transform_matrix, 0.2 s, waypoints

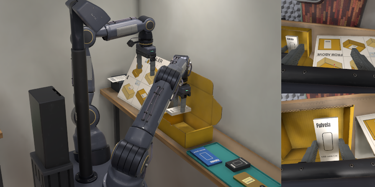R 514 140 121, 0 0 -100, 0 100 0, 48. L 426 304 277, 0 0 -100, 0 100 0, 110. Base. Camera -553 -1352 939, 46 80 -38, 87 -50 -1
right matrix: -1.000 0.002 -0.003 0.514 0.002 1.000 0.003 0.140 0.003 0.003 -1.000 0.121; gripper: 0.048
left matrix: -1.000 0.000 -0.002 0.426 0.000 1.000 -0.001 0.304 0.002 -0.001 -1.000 0.277; gripper: 0.110
base: 0.000 0.000 0.000

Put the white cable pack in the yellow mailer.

right matrix: -1.000 0.011 -0.004 0.513 0.011 1.000 0.002 0.140 0.004 0.002 -1.000 0.101; gripper: 0.039
left matrix: -1.000 0.000 -0.001 0.426 0.000 1.000 0.000 0.304 0.001 0.000 -1.000 0.277
